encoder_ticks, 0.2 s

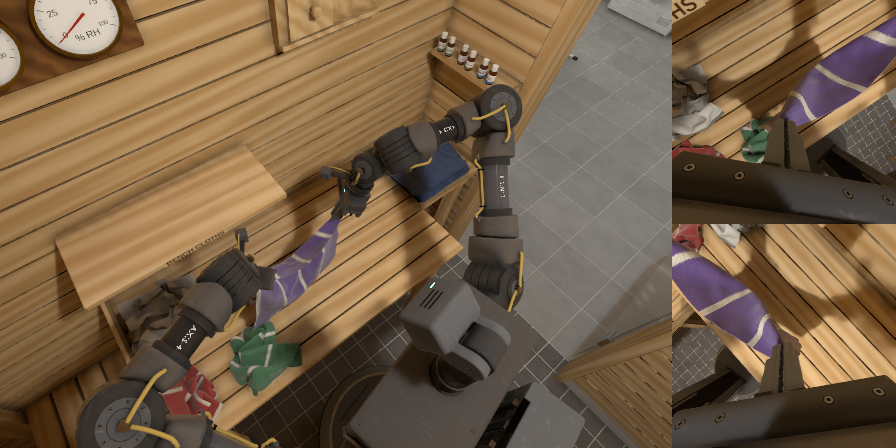R joints 136 41 -113 124 -59 20 -51, 481 -200 342, 26 28 -93, 74 -67 1, 2. L joints 127 23 -102 113 -60 19 -49, 498 65 341, 21 -31 -93, -84 -55 0, 3. Torso joints 720. Base. Camera 122 238 1189, 34 -41 -85, -75 -66 2
3598,2518,764,3454,1375,2275,1472,2,3492,2312,884,3329,1367,2264,1486,3,720,0,0,2048

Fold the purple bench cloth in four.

3600,2517,761,3455,1377,2274,1472,0,3491,2312,885,3330,1366,2264,1486,1,731,0,0,2048
